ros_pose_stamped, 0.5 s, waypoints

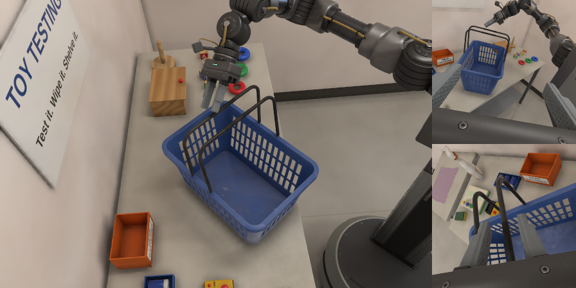R 461 -627 1308, 74 21 -64, -8 -91 -40, 36. L 392 92 1482, -7 -97 -23, -100 7 1, 110. Camera 904 -150 1982, -42 -45 -79, -67 74 -6
right_pose: {position: {x: 0.4611, y: -0.6271, z: 1.3080}, orientation: {x: -0.898, y: 0.120, z: -0.389, w: 0.168}}
right_gripper: {position: 0.0357}
left_pose: {position: {x: 0.3920, y: 0.0919, z: 1.4825}, orientation: {x: 0.537, y: -0.573, z: 0.419, w: 0.456}}
left_gripper: {position: 0.1100}

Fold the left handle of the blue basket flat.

right_pose: {position: {x: 0.4813, y: -0.6208, z: 1.2907}, orientation: {x: -0.898, y: 0.119, z: -0.389, w: 0.168}}
right_gripper: {position: 0.0241}
left_pose: {position: {x: 0.3926, y: 0.0919, z: 1.4823}, orientation: {x: 0.537, y: -0.573, z: 0.419, w: 0.456}}
